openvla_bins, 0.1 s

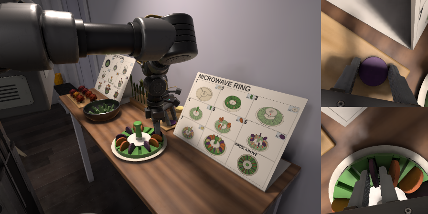R -15 105 824, 4 90 43, 24 41 -88, 17. L 56 67 949, 34 92 20, -57 37 -73, 48. Base. Camera 497, -4 -90 -43

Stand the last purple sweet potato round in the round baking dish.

128 128 128 128 128 128 51 128 128 128 128 128 128 96 128 128 128
